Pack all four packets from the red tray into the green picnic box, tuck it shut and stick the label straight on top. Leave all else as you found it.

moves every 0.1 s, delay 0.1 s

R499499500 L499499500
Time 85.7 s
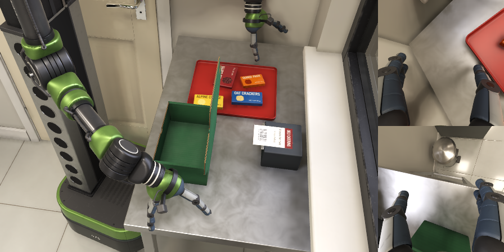C550 R489732369526594477403524490126t500425646i512574647m488574647e405673448 L571731545554583492432539438126t500575645i512426647m488426647e467671554

B497496498
B489485492
B480473485
B473464480
B471462480
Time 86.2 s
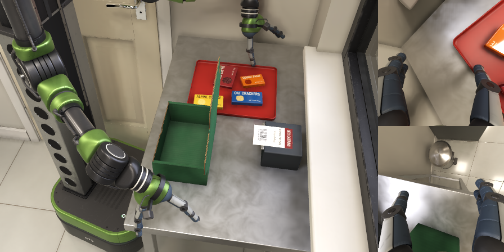C550 R474731360524594476403523493126t500425646i512574647m488574647e392673442 L563732534554584490429538440126t500575645i512426647m488426647e457671545

B475467483
B485479489
hold
hold
hold
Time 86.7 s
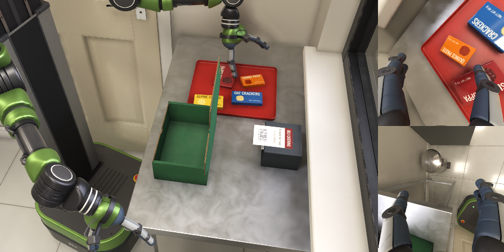C550 R456731351525594476403525497126t500425646i512574647m488574647e379673437 L551731521554583488428539443126t500575645i512426647m488426647e449671538

L502502501
hold
hold
hold
hold
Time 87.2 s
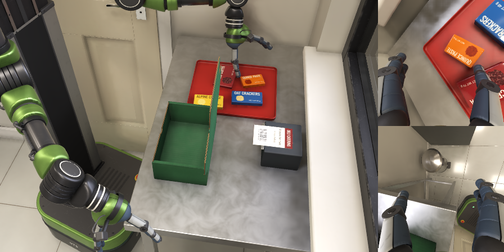C550 R457732351524594476403524497126t500425646i512574647m488574647e380673437 L552731521554583488428539443126t500575645i512426647m488426647e449671538

hold
hold
hold
hold
hold
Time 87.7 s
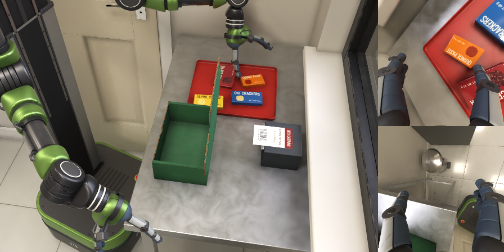C550 R458732352524594475403524497126t500425646i512574647m488574647e380673437 L553732522554584488427538443126t500575645i512426647m488426647e449671538

L493497498499499500500
L488496496497497500500
L479493493495493501500
L469490490492490501500
L458486486489487501500
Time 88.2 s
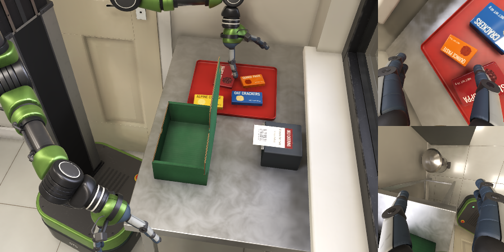C550 R458732352524594476403524497126t500425646i512574647m488574647e380673437 L548730520554583488431535437126t500575645i512426647m488426647e443672538

L450484483487485501500
L446484482486483501500
L448486482486483501500
L457493484486482501500
L468502487486483501500
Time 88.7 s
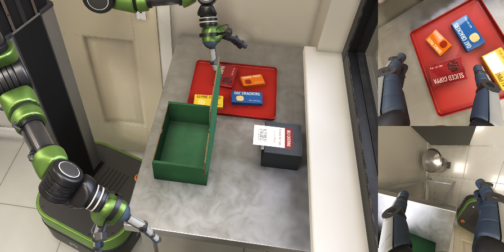C550 R457732352524594476403524497126t500425646i512574647m488574647e380673437 L528724513556582485447522418126t500575645i512426647m488426647e421673538

L481511491486484501500
L491517494488486501500
L498518497490489501500
L501515498493492500500
L501509500496495500500
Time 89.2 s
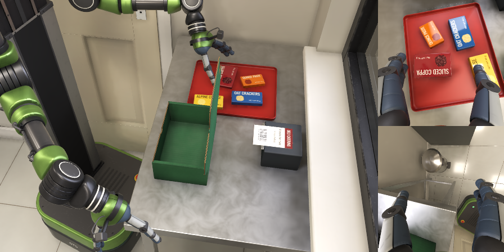C550 R458732352524594476403524497126t500425646i512574647m488574647e380673436 L524729510557580483461508408126t500575645i512426647m488426647e413672538

hold
L500501501
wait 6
L499499501
hold
hold
L501505499499500500500
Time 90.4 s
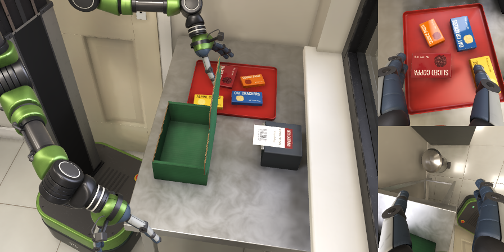C550 R457732352524594476403524497126t500425646i512574647m488574647e380673436 L525731510558580483464506407126t500575645i512426647m488426647e413672538

L503511497498500501500
L505518496497500501500
L506522496497501501500
L504520497
L502515498
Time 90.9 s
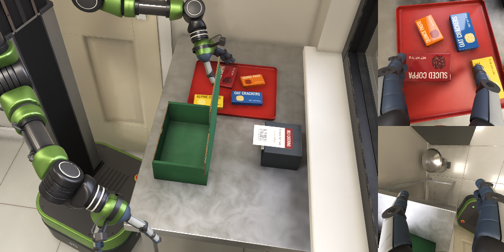C550 R457732352524594476403524497126t500425646i512574647m488574647e380673436 L527737508557580480464503407126t500575645i512426647m488426647e417673538

L500508497499500500500
L497504494
L496501489
L494500485
L494500484
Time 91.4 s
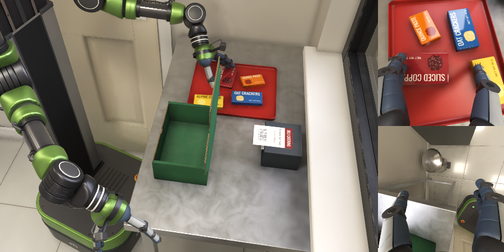C550 R457732352524594476403524497126t500425646i512574647m488574647e380673436 L526739506557580480464502407126t500575645i512426647m488425646e418673538

L495500487m500502501
L497499492
Lm500503501
L499496500
L500493504500500500500
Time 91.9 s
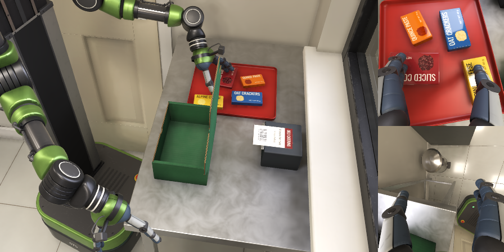C550 R457732352524594476403524497126t500425646i512574647m488574647e380673436 L525739502557580480464502407126t500575645i512426647m488426647e417672539

L503491513501500500500
L507492522502500499500m500499500
L508494526503500499500
L508496525
L505498517502500499500
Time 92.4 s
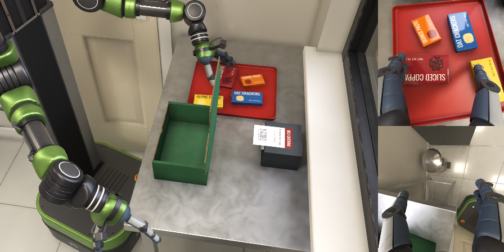C550 R457732352524594476403524497126t500425646i512574647m488574647e380673436 L527737508557580482464504407126t500575645i512426647m488426647e417673538

hold
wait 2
L499499501
hold
L499500500
L497502496498500501500
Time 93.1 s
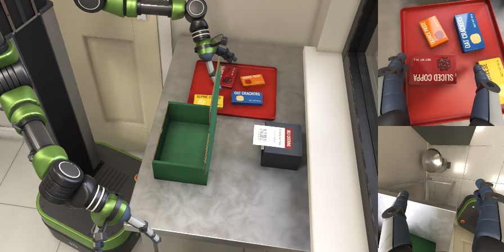C550 R457732352524594476403524497126t500425646i512574647m488574647e380673436 L528736511558580483464506407126t500575645i512426647m488426647e418673538

L495505491497500501500
L495508491497501501500
L496509493
L497506494498500500500
L497503493499500500500
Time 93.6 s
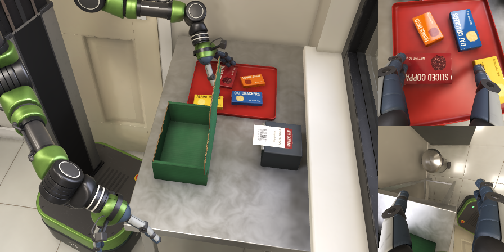C550 R457732352524594476403524497126t500425646i512574647m488574647e380673436 L527739508557580480463503407126t500575645i512426647m488426647e418673538

L496501488
L494500485
L494500484m500502500
L495500487
L497499492
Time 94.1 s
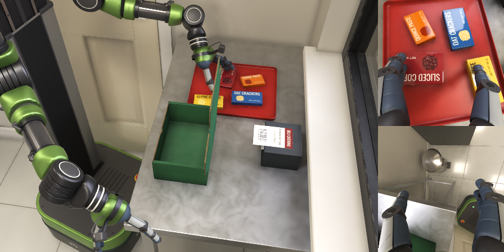C550 R457732352524594476403524497126t500425646i512574647m488574647e380673436 L525740503557580480463503407126t500575645i512426647m488425646e417673539

Lm500502501
L500495500
L501493504m500502501
L503491513501500500500m500501500
L506493522502500499500m500499500
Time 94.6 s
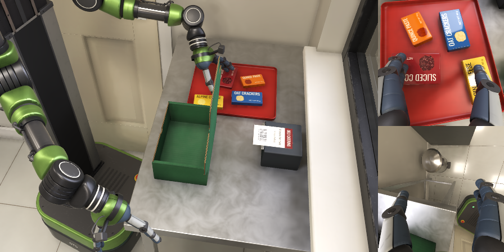C550 R457732352524594476403524497126t500425646i512574647m488574647e380673436 L525738503557580480463503407126t500575645i512426647m488427647e416672539

L508494526503500499500m500499500
L508496525
L505497517
L502499510501500500500
hold
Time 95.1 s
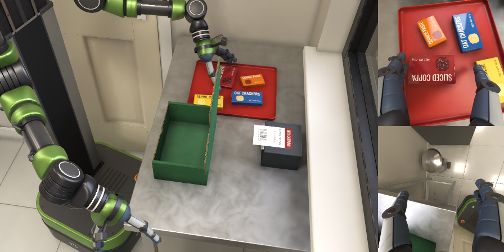C550 R457732352524594476403524497126t500425646i512574647m488574647e380673436 L528736511557580482463505407126t500575645i512426647m488426647e418673538

hold
hold
L497502495499500500500
L496505491497500501500
L495508490
L496509493497500501500
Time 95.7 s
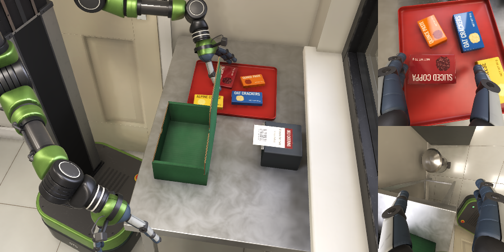C550 R457732352524594476403524497126t500425646i512574647m488574647e380673436 L527738510557580481463504407126t500575645i512426647m488426647e418673538

L497506494
L496504493
L495501488
L494501485
L494500484
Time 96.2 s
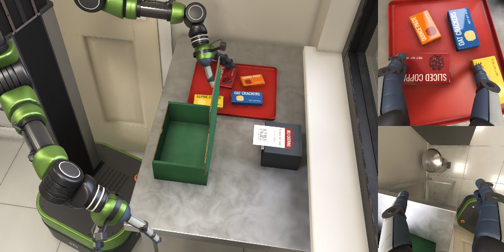C550 R457732352524594476403524497126t500425646i512574647m488574647e380673436 L526740506557580480463502407126t500575645i512426647m488424646e417673538

L495500487m500503501
L497499492
Lm500504501
L500496500
L501493504500500500500m500503501
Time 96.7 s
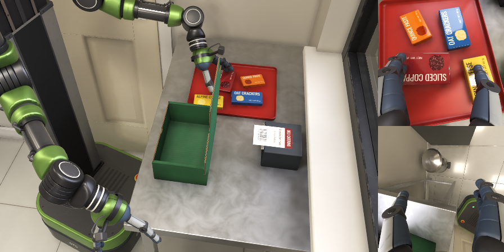C550 R457732352524594476403524497126t500425646i512574647m488574647e380673436 L525739502557580480463502407126t500575645i512426647m488425646e417672539

L504491513501500499500
L506492522502500499500m500499500
L508494525503500499500
L508496524
L505497517502500499500
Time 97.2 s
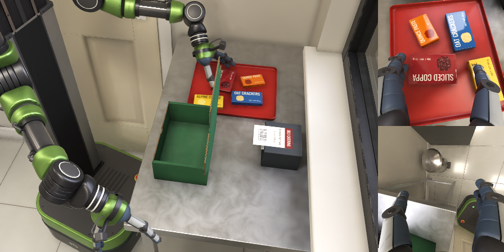C550 R457732352524594476403524497126t500425646i512574647m488574647e380673436 L527737508557580481463505407126t500575645i512426647m488426647e417673538

L502499510
hold
hold
hold
L499503500
L498506498
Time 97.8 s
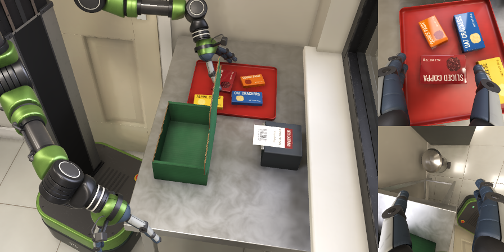C550 R457732352524594476403524497126t500425646i512574647m488574647e380673436 L528737511558580482463506407126t500575645i512426647m488426647e418673538

L498510498
L498512498
L498512499
L499510500
L499506501
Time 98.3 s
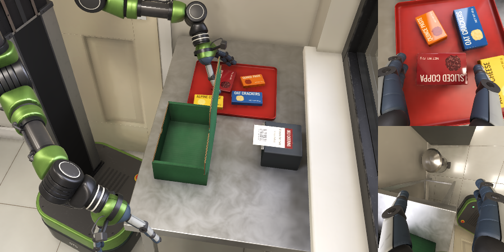C550 R457732352524594476403524497126t500425646i512574647m488574647e380673436 L527740510558580482463506407126t500575645i512426647m488426647e418673538

hold
L499501501
hold
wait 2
Lt500491500i500509500m500509500
Lt500488500i500512500m500512500
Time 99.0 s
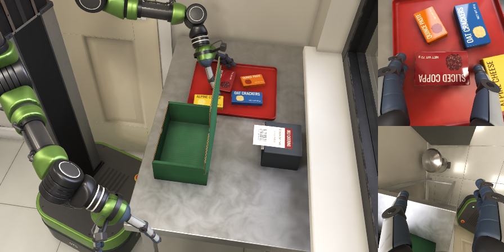C550 R457732352524594476403524497126t500425646i512574647m488574647e380673436 L527742510558580482463506407126t500575646i512426647m488427647e419673538

Lt500489500i500511500m500511500
Lt500490499i500510499m500510499
Lt500497500i500502500m500502500
Lt500494501i500503501m500505501
Lt500490502i500505501m500509502
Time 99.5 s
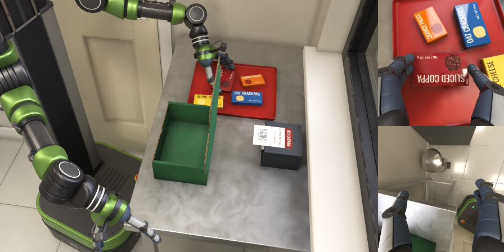C550 R457732352524594476403524497126t500425646i512574647m488574647e380673436 L527742510558580482463506407105t500562645i512441647m488438646e419673538

Li500506501m500510502
L499497500t500489501i500507500m500514501
L499493500i500505500
L497486498t500490501i500504500m500516502
L493479494500499500500
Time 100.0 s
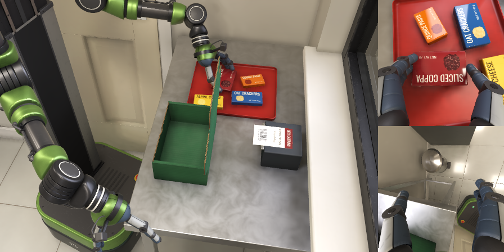C550 R457732352524594476403524497126t500425646i512574647m488574647e380673436 L527741510558580482463506407098t500559646i512449648m488437646e418673538

L487472486
L480467477500498500500
L472463468500498500500
L466462461500498500500
L462462456499497500500
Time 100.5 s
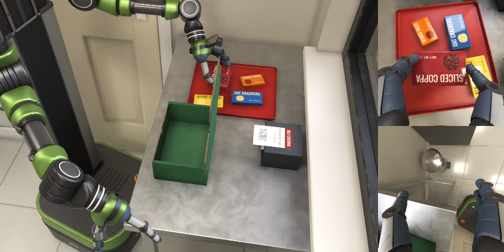C550 R457732352524594476403524497126t500425646i512574647m488574647e380673436 L521730503558580484465506406098t500559646i512450648m488437646e409671541

L460463454499497500500
L461465452499497500500
L464469450
L469475445499498500500
L475482441499497500500
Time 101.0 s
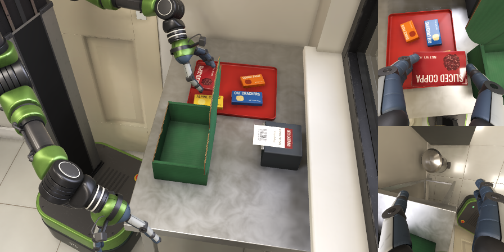C550 R457732352524594476403524497126t500425646i512574647m488574647e380673436 L507716484558580487469507405098t500559646i512450648m488437646e406669553

L480489436499497500500
L485495432499497500500
L487499430499497500500
L489501430
L490506435499498500500
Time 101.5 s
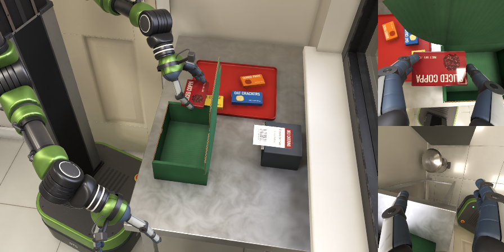C550 R458732352524594476403524497126t500425646i512574647m488574647e380673436 L500713458559580489473507404098t500559646i512450648m488437646e421672549

L491512443499498500500
L493521454
L496531465
L499539475
L500545483
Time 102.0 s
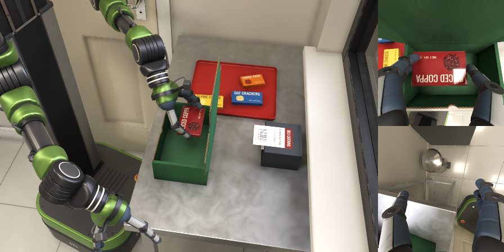C550 R457732351524594476403524497126t500425646i512574647m488574647e380673437 L498721438559580490476506403098t500559646i512450648m488437646e430673536

L500545488
L500542491
L500536494500500500500
L500528496
L500520499
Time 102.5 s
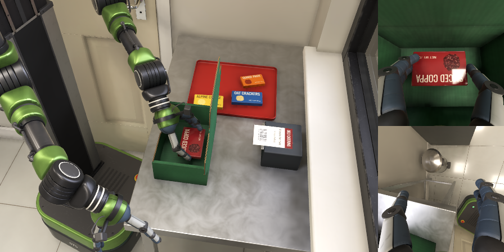C550 R457732351524594476403524497126t500425646i512574647m488574647e380673437 L498737433559580490476506403098t500559646i512450648m488437646e432673531

L500513500
L500507501
Lm500518502
hold
hold
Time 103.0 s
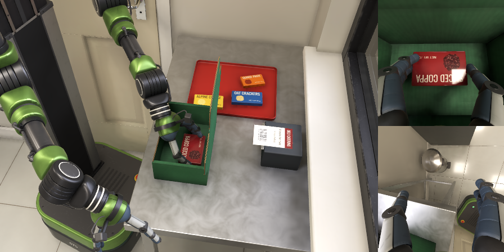C550 R457732352524594476403524497126t500425646i512574647m488574647e380673437 L498742432559580490476506403098t500559646i512450648m488437646e433673530

hold
L499498501t500495500m500509501
L499497501t500499500m500500501
L499493501t500501500i500498500m500498500
L499488502t500503500i500497500m500497500
L500477503502501499500t500504500i500495500m500497500
L501466506504502498500t500508500i500487500m500494500
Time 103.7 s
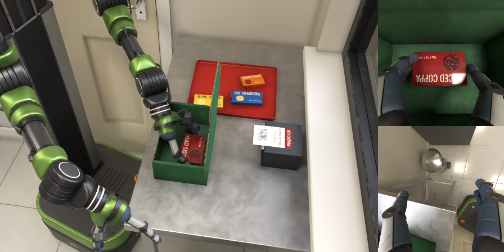C550 R457732351524594476403524497126t500425646i512574647m488574647e380673437 L498740432559580490476506403103t500561646i512449648m488434646e432673531

L502454510506503497500t500508500i500484499
L503447516508503496500m500499501
L506449526508502498500
L510455536506501500500
L514468549503499503500i500498500m500501500
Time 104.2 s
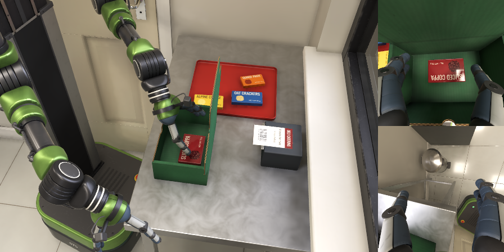C550 R457732351524594476403524497126t500425646i512574647m488574647e380673436 L500722438562578495473515405122t500570645i512432647m488430647e430673535

L518478559500497505500
L520487566498496508500
L521491569496495509500
L522494571497495509500
L523496571498497509500
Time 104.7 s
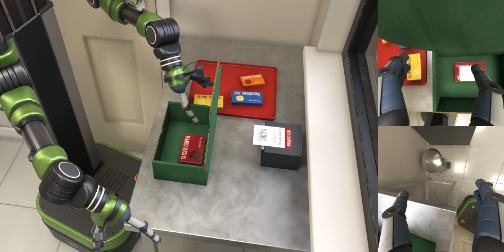C550 R457732352524594476403524497126t500425646i512574647m488574647e380673436 L507715461554584496475512404122t500570645i512431647m488431647e422673545

L524499570500499508500
L524501569503501508500
L525502567505503507500
L527503563505504506500
L530505549504503503500
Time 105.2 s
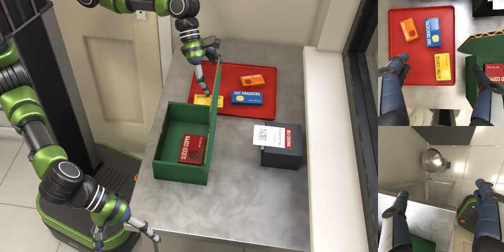C550 R457732352524594476403524497126t500425646i512574647m488574647e380673436 L516715488545589497473510404122t500570645i512431647m488431647e418673542

L533508531503502498500
L537511507500500492500
L539514486498499487500
L539518474496498484500
L536523470496497483500
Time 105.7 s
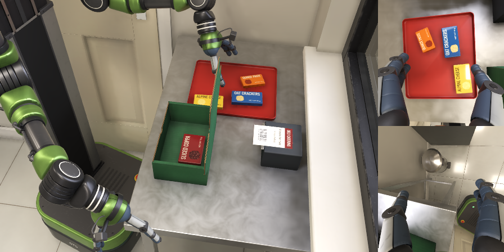C550 R458732352524594476403524497126t500425646i512574647m488574647e380673436 L531719495550586497473513405122t500570645i512431647m488431647e426673539

L530526475496498485500
L523527482497498488500
L515523490498499492500
L509518496
L504511499500500497500
